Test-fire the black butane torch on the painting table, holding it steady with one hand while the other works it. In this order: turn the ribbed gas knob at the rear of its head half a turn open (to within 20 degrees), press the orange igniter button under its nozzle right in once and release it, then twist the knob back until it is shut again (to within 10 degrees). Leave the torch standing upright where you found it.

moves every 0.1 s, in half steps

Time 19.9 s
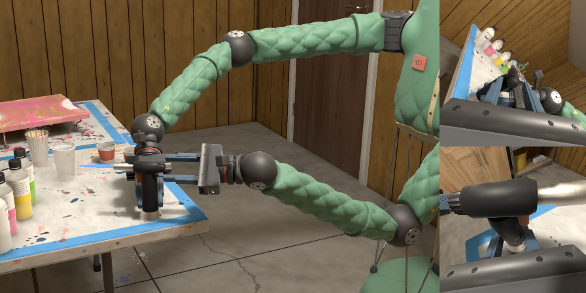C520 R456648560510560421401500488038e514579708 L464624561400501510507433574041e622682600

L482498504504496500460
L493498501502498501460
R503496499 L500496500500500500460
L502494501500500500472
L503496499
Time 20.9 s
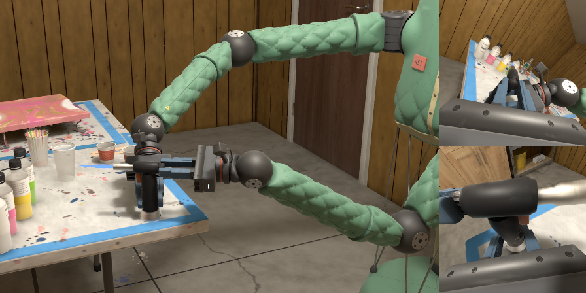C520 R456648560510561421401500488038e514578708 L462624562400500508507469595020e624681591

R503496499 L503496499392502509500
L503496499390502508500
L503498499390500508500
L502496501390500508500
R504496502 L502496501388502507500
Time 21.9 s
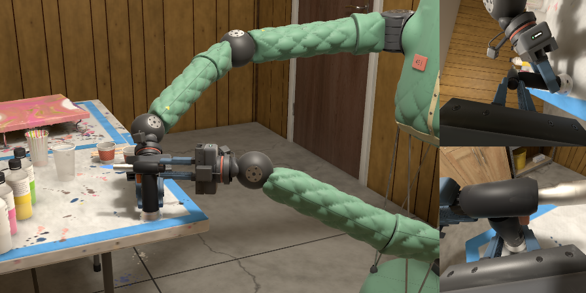C520 R456648559510561421401500488038e514578708 L463624562400500509499598481020e636666544

L502496501397500507500e493494496
L502496501415500508500e491496500
L500496500436500505500e491498504
L500496500457500505500e492498507
L502496501476498503521
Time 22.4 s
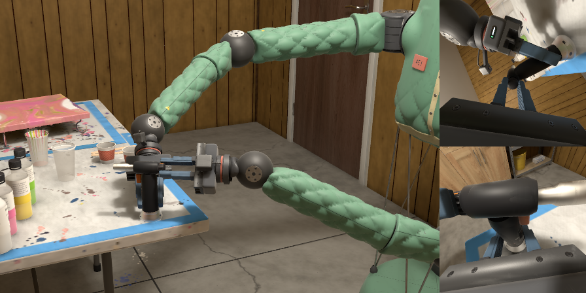C520 R456648559509560421401500488038e514579708 L463624562400500509494569428021e636666544

L502498501488498501500
hold
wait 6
L501496503
hold
L503496504
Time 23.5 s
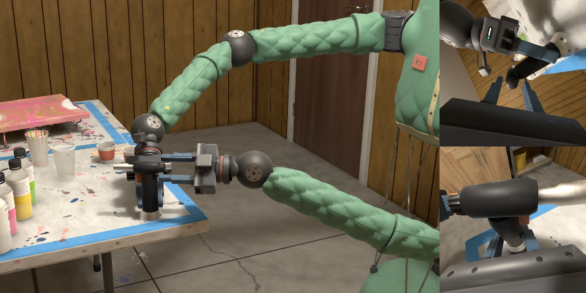C520 R456648560510560421401500488038e514579708 L462624562400501508494567426042e636666544

L503496504
hold
hold
L527496500
R500494500 L555496497503500499506
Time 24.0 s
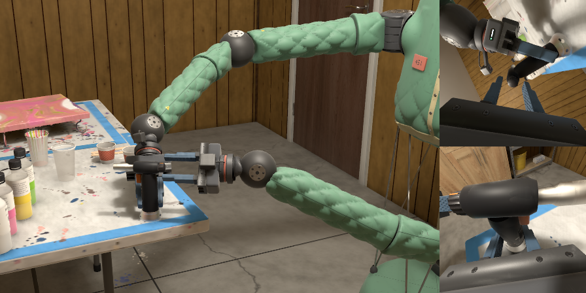C520 R456648560510561421401500488038e514579708 L466624562400501508495567426042e637667544

R485484494 L578496493522502493500
R468474488500502500500 L587492493540504487523e556526495
R457482482 L586488495555504481500
R457496482500502500500 L581486492564502477505
R471502492 L582480490564500477500
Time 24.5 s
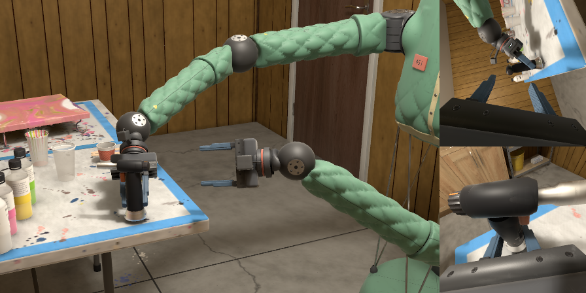C520 R446646556509561421401501489038e516581699 L489622559402512513506593463070e652675544

R489498499499502502500 L582476490554500478500
L569476493534500486500
L555478494517498493500
L529486497
hold
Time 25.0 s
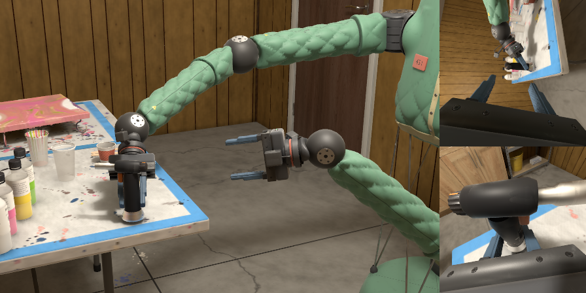C520 R446646556508561421401500490038e516582698 L503618557403517515515598484070e660678544

hold
hold
hold
L503496504
R502494505
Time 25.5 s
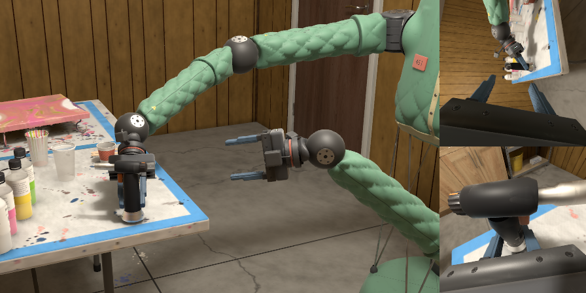C520 R446646556508561421401500490038e516582698 L502618557403517515515598484070e660678544

R501492507
hold
hold
hold
R503498504
R503502504
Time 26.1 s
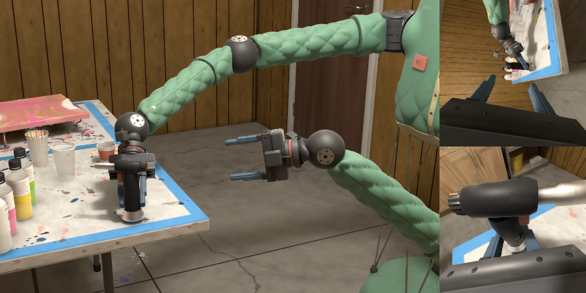C520 R446646556508561421401500490038e516581699 L502618557403517515515598484070e660678544

R503504504
R501504503
R502502501
R504502502500500500536
hold
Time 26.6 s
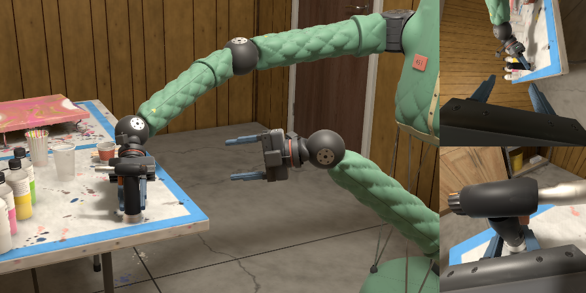C520 R446648556508561421401500490041e516583698 L502618557403517515515598484070e661678544

hold
hold
hold
hold
R502492505e507510479
R499478524e501500503
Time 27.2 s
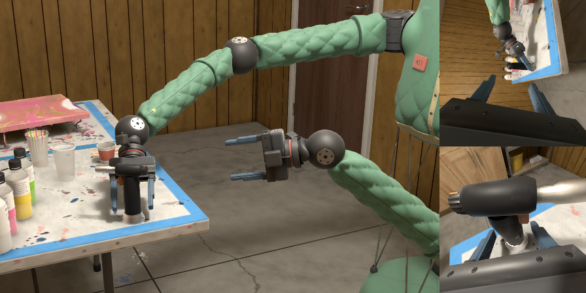C520 R446648557508561421401500489074e516582698 L502618557403517515515598484070e660678544

R497460546496500500500e494490533
R494442564482502500500e488510571 Le493502505
R497434571467504499500e491542596 L502496505
R499440567455504499500
R502438557447504502500
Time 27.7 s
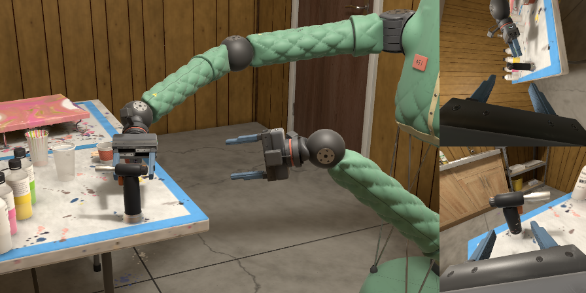C520 R445633573506538408400498492074e513585723 L503618557403517515515598484070e660678545

R504442554445506501500 L500498500
R506440557447506502500
R509438565448506505500 L503496499
R512436572453506505500
R514446568467506503500
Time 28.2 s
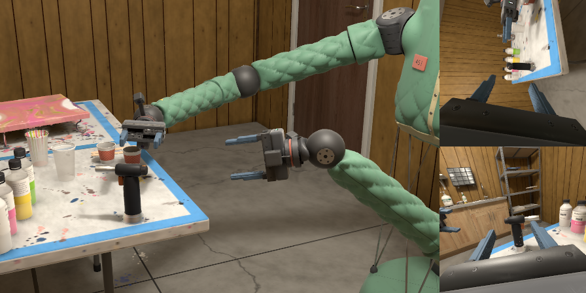C520 R447617590500495400400493501074e521615745 L502618557403518515515598484070e660678545

R514458552481504502500 L502496501
R509476527491500500500
L500498500
hold
hold
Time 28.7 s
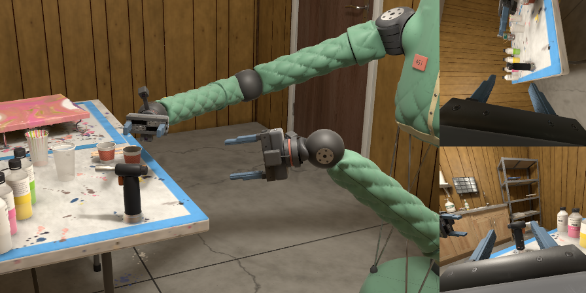C520 R448613595499489401400493502074e524620751 L502618557403518515515598484070e660678545

hold
hold
R503498499
R505498496
R505498496
hold
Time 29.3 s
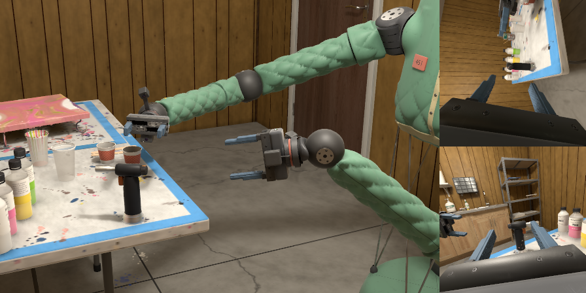C520 R448613594499489401400493501074e524620751 L502618557403518515515598484070e660678545

hold
hold
hold
hold
hold
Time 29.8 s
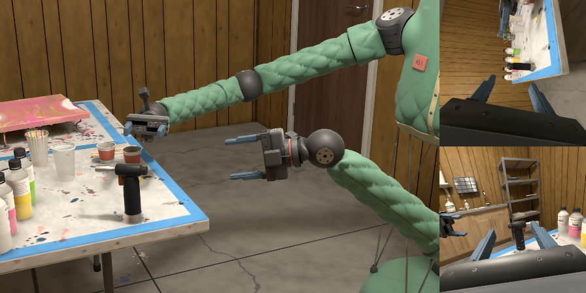C520 R448614594499489401400493501074e524620751 L502618557403518515515598484070e660678545

hold
hold
hold
hold
hold
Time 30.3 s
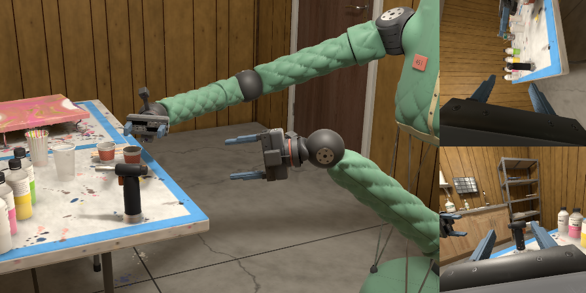C520 R448614594499489401400493501074e524620751 L502618557403518515515598484070e660678545

done
